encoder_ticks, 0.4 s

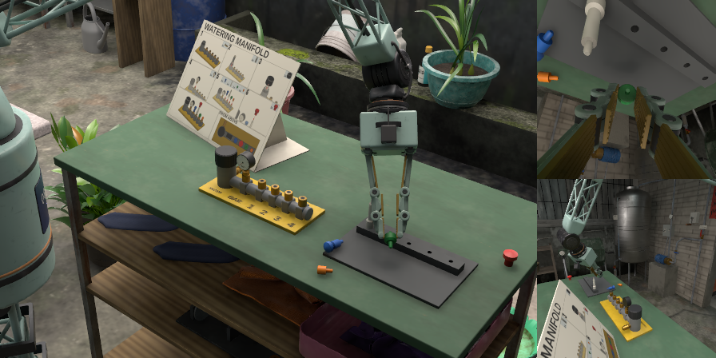R joints 3 63 88 -51 53 -27, 830 -250 89, -19 -61 -77, 91 -40 10, 24. Torso joints 255. Base. Camera 217 -1399 976, 25 82 -52, 96 -29 1
2080,2764,3054,1467,2654,1745,24,255,0,0,2048

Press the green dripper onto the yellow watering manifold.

2104,2651,3230,1508,2407,1776,0,255,0,0,2048
